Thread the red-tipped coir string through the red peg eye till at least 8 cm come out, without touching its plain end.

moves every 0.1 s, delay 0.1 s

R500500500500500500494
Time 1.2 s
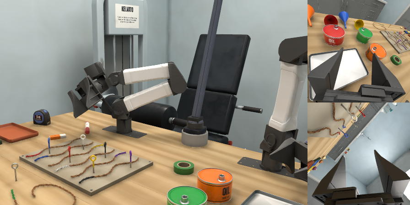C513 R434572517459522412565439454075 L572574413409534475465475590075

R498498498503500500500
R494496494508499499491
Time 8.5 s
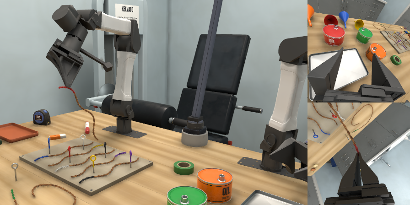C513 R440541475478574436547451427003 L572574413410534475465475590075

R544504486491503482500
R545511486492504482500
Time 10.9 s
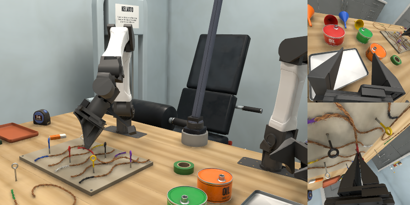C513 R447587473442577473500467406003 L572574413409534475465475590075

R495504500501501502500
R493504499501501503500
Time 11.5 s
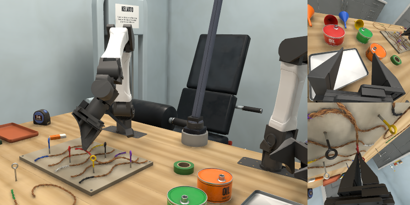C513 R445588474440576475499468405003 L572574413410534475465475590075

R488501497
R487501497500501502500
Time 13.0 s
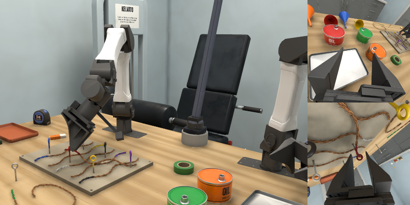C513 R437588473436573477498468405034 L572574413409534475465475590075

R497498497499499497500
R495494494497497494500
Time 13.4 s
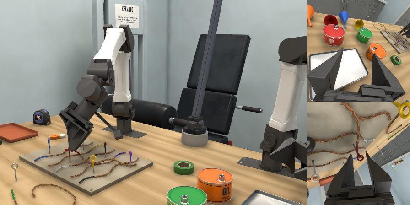C513 R436589473440577476498469405034 L572574413410534475465475590075

R491498496499494484500
R491498496499494484500
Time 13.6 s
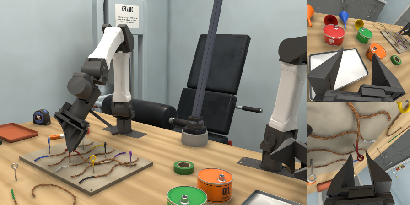C513 R435589473450582474499469405034 L572574413410534475465475590075

R491501497500493483500
R492503499501494484500
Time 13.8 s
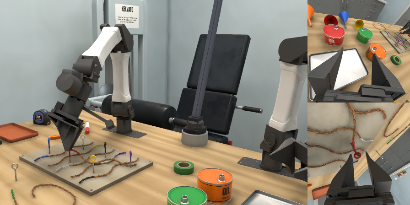C513 R433589472460587470499467405034 L572574413409534475465475590075

R493503500501495486500
R494502499500495489500
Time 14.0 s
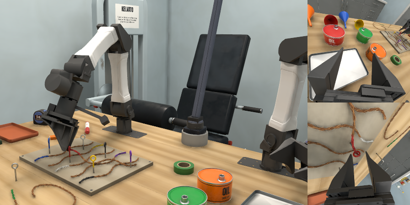C513 R432589472470590469499468405034 L572574413409534475465475590075

R495501499500496491500
R496500499500497493500
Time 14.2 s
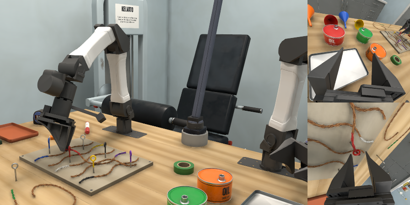C513 R431590472477592468500467406034 L572574413409534475465475590075

hold
hold
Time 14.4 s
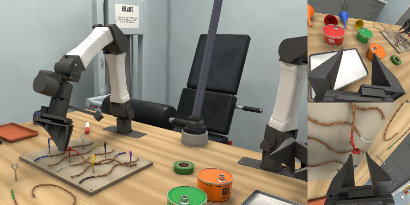C513 R430590472481593467500467406034 L572574413410534475465475590075

hold
R501508498501500499497
R502514496501500500466
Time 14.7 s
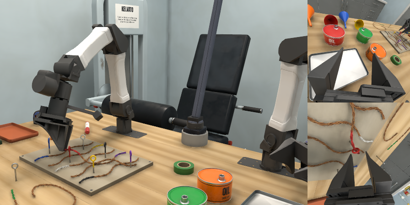C513 R430590472481593467500467406034 L572574413409534475465475590075

R501513497
R503509500
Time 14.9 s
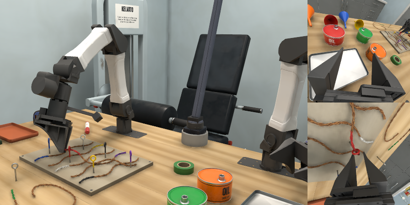C513 R430591471481593468500467406012 L572574413410534475465475590075

R503507501501500499500
R501507501
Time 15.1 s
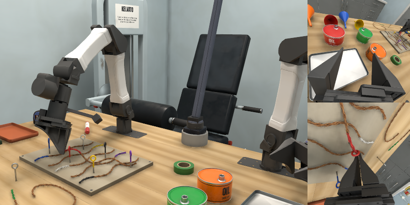C513 R430592471481593467500467406003 L572574413410534475465475590075

R494506501503500500500
R486506501504500502500
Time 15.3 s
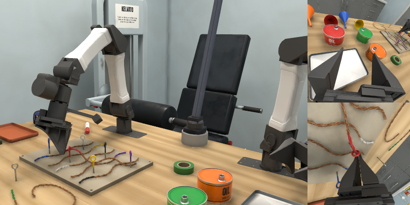C513 R430592471481593468500467406003 L572574413409534475465475590075

R476507501506501503500
R467508502507502504500
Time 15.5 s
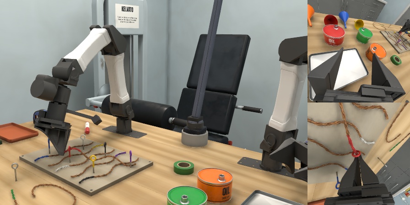C513 R429593471481593470501469405003 L572574413409534475465475590075

R464509502507502505500
R464508502507501505500
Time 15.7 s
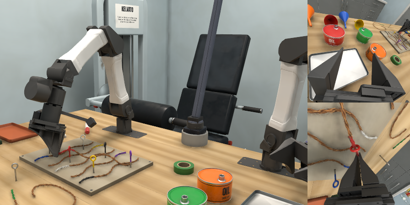C513 R421595471477594475500474403003 L572574413409534475465475590075

R465507503508501505500
R466507503508501504500
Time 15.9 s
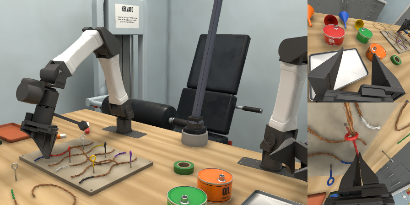C513 R415596471474594478500478403003 L572574413409534475465475590075

R471506503507501504500
R477505502506501503500
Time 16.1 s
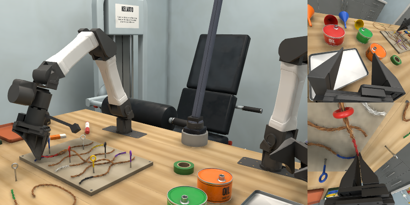C513 R410597472471594482500481402003 L572574413410534475465475590075

R485504502
hold
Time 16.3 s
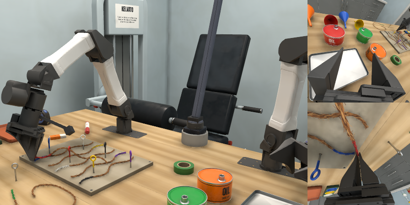C513 R406597472469594485500484401003 L572574413410534475465475590075

hold
hold
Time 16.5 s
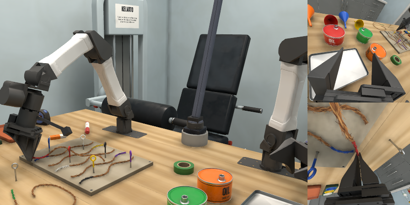C513 R404598472469594486500485401003 L572574413409534475465475590075

hold
hold
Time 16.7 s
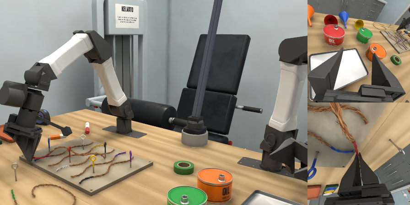C513 R404597472469594486500485401003 L572574413409534475465475590075

hold
hold
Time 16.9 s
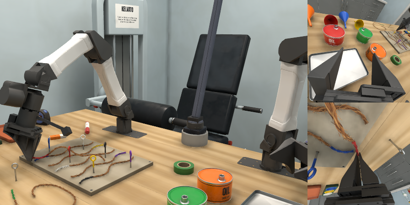C513 R404597472469594486500485401003 L572574413409534475465475590075

hold
hold
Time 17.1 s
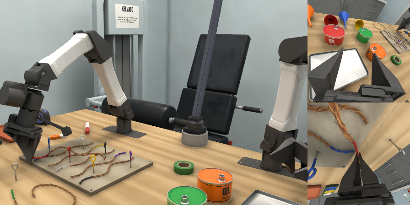C513 R404597472469594486500485401003 L572574413409534475465475590075

hold
R497502503502500500521
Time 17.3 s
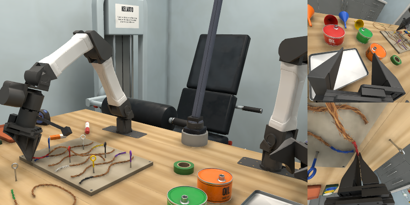C513 R404597472469594486500485401003 L572574413409534475465475590075

hold
hold
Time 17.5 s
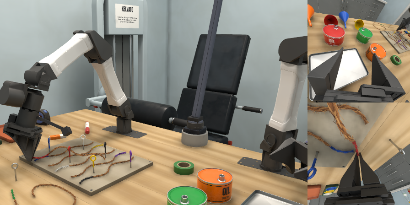C513 R404597472469594486500485401015 L572574413410534475465475590075

hold
R497502502501500500504
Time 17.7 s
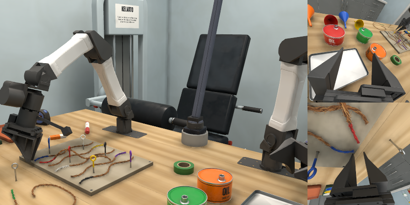C513 R404597472469594486500485401024 L572574413410534475465475590075

R496491501500500500500
R495476499499500501506
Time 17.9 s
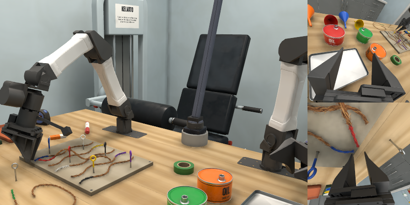C513 R404597472469594486500485401028 L572574413409534475465475590075

R495465500495499502500
R497460503490499504505
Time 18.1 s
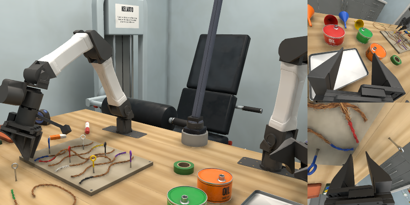C513 R404595472469594486500485401034 L572574413410534475465475590075

R500459506487499505500
R504463507485499506503
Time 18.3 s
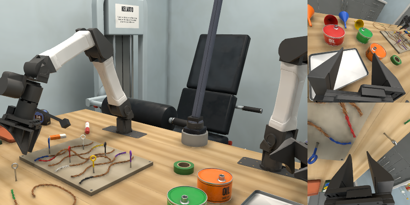C513 R403589472467593481501480402039 L572574413409534475465475590075

R504471507486499505500
R504477508488498504503
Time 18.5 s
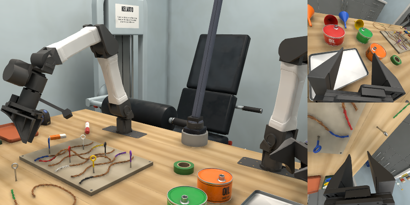C513 R404580473463588470502468405042 L572574413409534475465475590075

R503481507490498504500
R503483505491499503500
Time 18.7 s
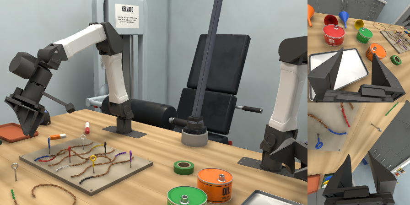C513 R404577474462585465503463407045 L572574413410534475465475590075

R501487503493499503500
hold
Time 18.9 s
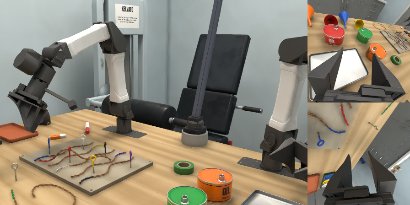C513 R405575475460583460505459409045 L572574413409534475465475590075

hold
hold
